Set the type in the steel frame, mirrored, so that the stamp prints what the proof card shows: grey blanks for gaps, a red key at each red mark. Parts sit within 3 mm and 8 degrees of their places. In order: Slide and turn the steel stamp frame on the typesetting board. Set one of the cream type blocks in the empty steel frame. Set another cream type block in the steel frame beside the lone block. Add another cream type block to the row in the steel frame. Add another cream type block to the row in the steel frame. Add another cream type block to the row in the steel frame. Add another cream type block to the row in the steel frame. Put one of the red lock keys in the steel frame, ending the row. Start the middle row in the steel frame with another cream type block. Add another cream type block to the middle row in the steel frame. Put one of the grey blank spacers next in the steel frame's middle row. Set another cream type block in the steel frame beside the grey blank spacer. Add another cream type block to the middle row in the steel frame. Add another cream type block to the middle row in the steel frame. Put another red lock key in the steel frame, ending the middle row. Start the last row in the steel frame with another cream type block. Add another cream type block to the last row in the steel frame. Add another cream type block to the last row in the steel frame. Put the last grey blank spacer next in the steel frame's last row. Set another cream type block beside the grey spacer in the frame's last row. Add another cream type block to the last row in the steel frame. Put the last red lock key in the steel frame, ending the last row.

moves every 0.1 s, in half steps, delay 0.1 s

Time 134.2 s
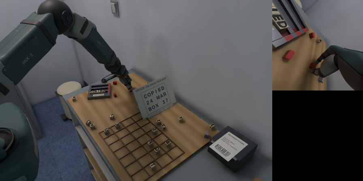C535 R482652475545589496492509599008t515530625i515562625m507544572e437533399

R499496497502486485500
R498478499500496496500
R488458500498502503500
R453450496493506515500
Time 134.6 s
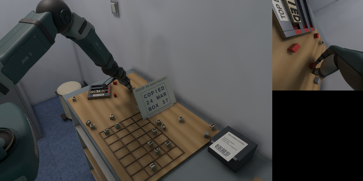C535 R482649475552585501484509598008t515530625i515562625m507544572e435530398

R415456492490510524500
R396474489486510529500
R395490486486510526500
R411498484487508520500
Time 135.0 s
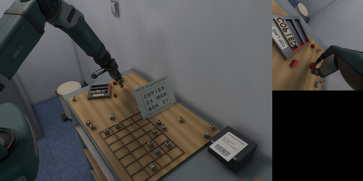C535 R461642472536593490489515598008t515530625i515562625m507544572e427521397

R429500486490506515500
R455504493
R476506497497500505500
hold
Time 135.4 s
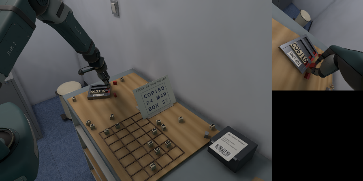C535 R451643470529595485490519598008t515530625i515562625m507544572e423519397

R499502502
hold
hold
R500500500
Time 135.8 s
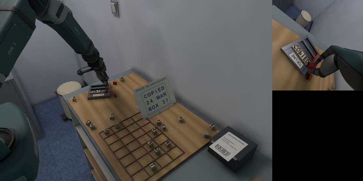C535 R451643470528595484490519598008t515530625i515562625m507544572e423519397

R500500500500500500500
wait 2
R500506500496502502500
R500512500492504505500
R497514501
R494510501498502503500
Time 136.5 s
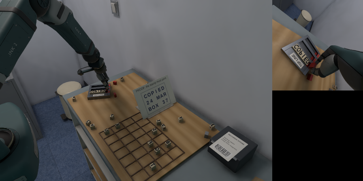C535 R451645470526595481491522597008t515530625i515562625m507544572e423521398

R493508500499500502500
R496504500497500501500
R497504501497500501500
R497506501
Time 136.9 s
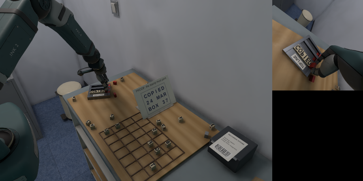C535 R449647470525595479491524597008t515530625i515562625m507544572e423522399

R499504502
R499502502
R498502499508500498500
R497506493518502495500
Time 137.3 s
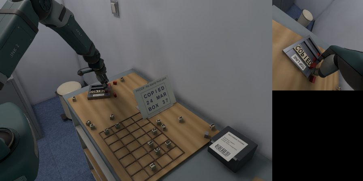C535 R449647471525595480491523597008t515530625i515562625m507544572e423523399

R498510492523504493500
R499512490525504494500
R500508493517502496500
hold
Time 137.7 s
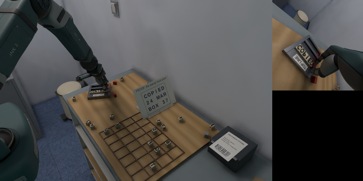C535 R449649469529596495494507600008t515530625i515562625m507544572e423522399

hold
hold
Rt500501500i500499500
Rt500501500i500501500
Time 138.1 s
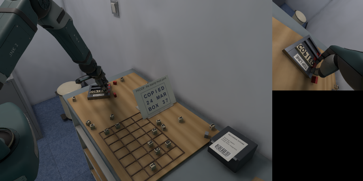C535 R449649469529596495494507600008t515530625i515563625m507544572e423522399

Rt500498500i500502500
Rt500496500i500505500
Rt500495500
Rt500497500
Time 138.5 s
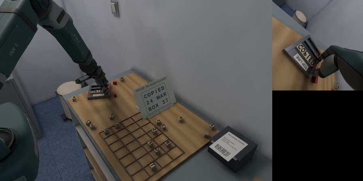C535 R449649469529596495494507600014t515526625i515566625m507544572e423522399

hold
R500502500i499503500
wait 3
R498486499497496498500
R499470494492488495500i500502501
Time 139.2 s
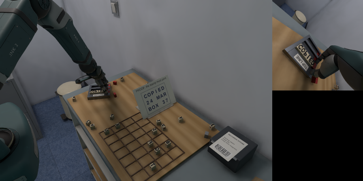C535 R449649469530595495493508599016t515525625i515568625m507544572e423521398

R490468478479472489500i500500501m500500501
R484474457467454484500i500499500
R479484440456436480500m500500502
R475490430449420480500t500501499
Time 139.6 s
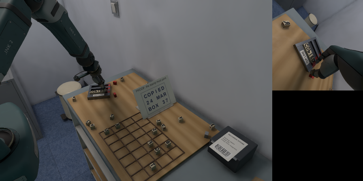C535 R446643459546588485460535585015t515525625i515568626m507543573e420515395

R475494427446412485500i500499500m499500501
R477496427445408489500
R479498428447404498500
R481500429449404506500m500500501
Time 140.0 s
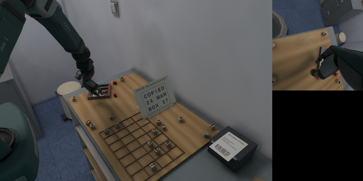C535 R442642444560579491424560526014t515526624i515568626m506543574e418512393

R481500429449404513500
R482500427454404521500
R485502427456406529500
R486504425459412536500
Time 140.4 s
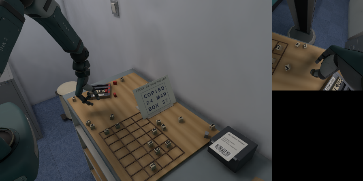C535 R438642432551586502421548461014t515527624i515568626m506543574e418513394

R485506429464424539500
R485506437471438539500
R486510444477454533500
R488512455484468525500
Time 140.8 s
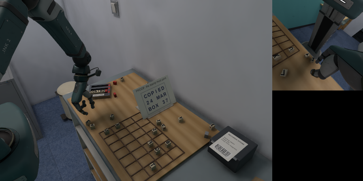C535 R434643418526597501441517421014t515527624i515568626m506543574e420515395

R492512471490480515500
R495512485495490508500
R497510493498496503500
hold
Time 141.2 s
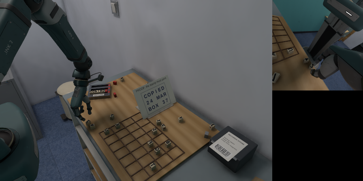C535 R433646414518598499448509415014t515527624i515568626m506543574e421517396

R498502499
R498500499500500500500
R500500500
hold
hold
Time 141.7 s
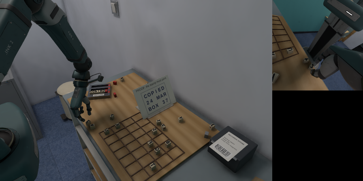C535 R433646414518598499448509415014t515527624i515568626m506543574e420517397

hold
R501512494
R502524489
R501528491
R499524497
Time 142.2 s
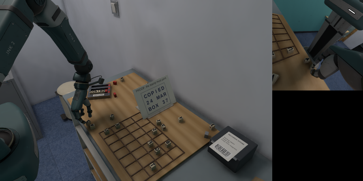C535 R433651413518598499448508415014t515527624i515568626m506543574e421520398

R500516500
hold
hold
hold
Rt500503501i500494500
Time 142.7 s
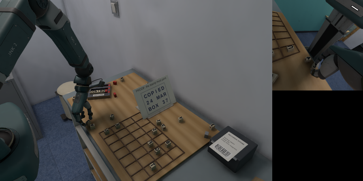C535 R433652413518598499448509415014t515527624i515567626m506543574e422521399

hold
Rt500504500i500493499
Rt500505500i501493500
Rt500502499i500498499
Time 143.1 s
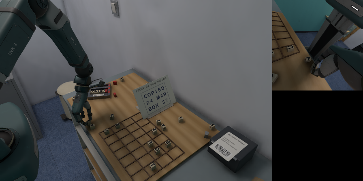C535 R433652413518598499448509415008t515529625i515562626m506543574e422521399

Rt500503499i500498499m500500499
Rm500500498
hold
Rm500500498
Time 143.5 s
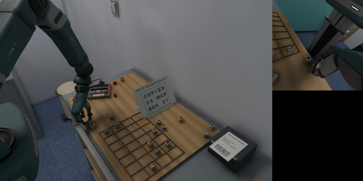C535 R433652413518598499448509415008t515530624i515562625m506544573e422521399

hold
hold
R500488500502504497500
R499478502505514489500
R497480508509532475500
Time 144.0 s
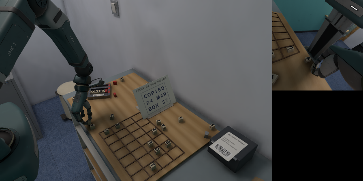C535 R433649413523597500443514419008t515530624i515562625m506544572e421519397

R497488517513552464500
R497494524518570457500
R498498529523584455500
R500500531525592459500
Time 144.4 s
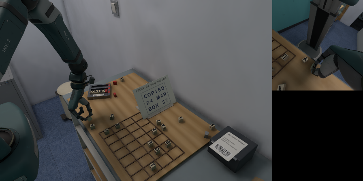C535 R433648418551586492419544461008t515530624i515562625m506544572e417514395

R501500529528594466500
R504500528530596471500
R506498528531598477500
R509498527531600484500
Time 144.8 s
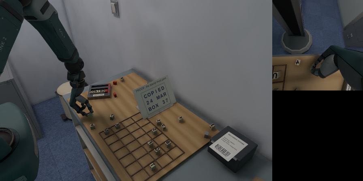C535 R433648423555579474423560520008t515530624i515562625m506544572e417512393

R510498525532600490500
R510498525534600495500
R510498522536600499500
R511498521537598504500
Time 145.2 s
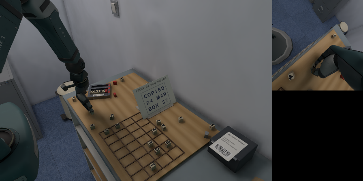C535 R435648428530587460470548582008t515530624i515562625m506544572e418509390

R512500519540598508500
R510502518541594514500
R511502516542590517500
R509502513539580520500
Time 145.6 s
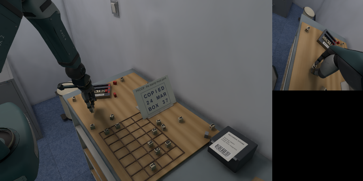C535 R436648432502597474520525595008t515530624i515562625m506544572e421508388

R508506510535568520500
R507510504530552516500
R504514500522538514500
R502514497514522508500
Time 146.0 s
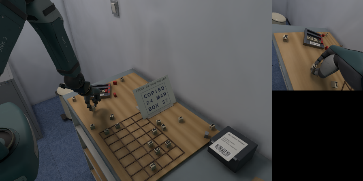C535 R436650435484599498555510583008t515530624i515562625m506544572e424510389

R501514498
R501510498501498498500
R500504500497488493500
R501502498491472485500
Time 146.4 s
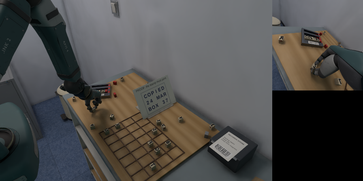C535 R437652434485599500555508583008t515530624i515562625m506544572e424512391

R503502499487456475500
R502500501487442468500
R500500500487436464500
R501502498491438461500
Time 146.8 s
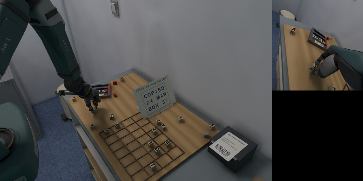C535 R438652434512599489517508598008t515530624i515562625m506544572e423512391

R501502498496444465500
R501502498499458471500
R499502497499470478500
R499500497500480486500
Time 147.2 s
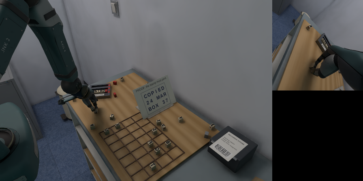C535 R439652434533594495490509599008t515530624i515562625m506544572e422513392

R498496499501488491500
R500476504499496497500
R499458513499500502500
R495450549496504507500
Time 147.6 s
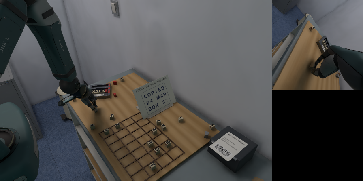C535 R439648435535593496487509599008t515530624i515562625m506544572e421509389

R491456586493506512500
R484470615490506515500
R476486624489508517500
R470498620490506515500t501502500
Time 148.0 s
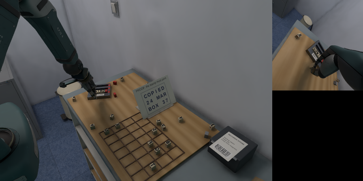C535 R436642456525596488490515598008t515530624i515562625m506544572e417510391

R468502607493504512500
R470504585495502508500
R477504563497502505500
R486504538
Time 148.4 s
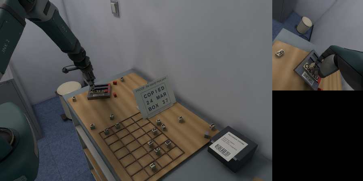C535 R430643474519597483491519598008t515529625i515562625m506544572e414518399

R493506522
R496504510500500500500
hold
hold
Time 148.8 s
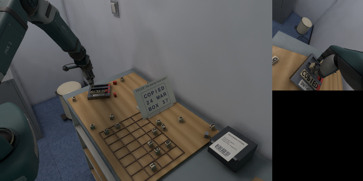C535 R429643477518597482491519598008t515529625i515562625m506544572e414521401

R501500498
hold
hold
R500500500
hold
R502502501
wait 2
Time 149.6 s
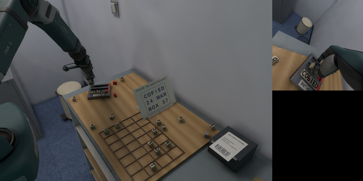C535 R429644477518597482491519598008t515529625i515562625m506544572e414521401

hold
R499506502497502501500
R499514502493502503500
R496516502493502503500
R494514501494502501500
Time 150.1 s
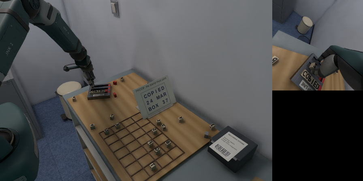C535 R429646477517596479492523597008t515529625i515562625m506544572e414523402

R493510500497500501500
R496508500
R498504503500500500500
hold
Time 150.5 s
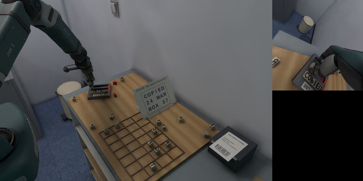C535 R428648478516596478492524597008t515529625i515562625m506544572e414525403

R498502499508500498500
R497502493518500497500
R496504491524500496500
R496504491524500496500
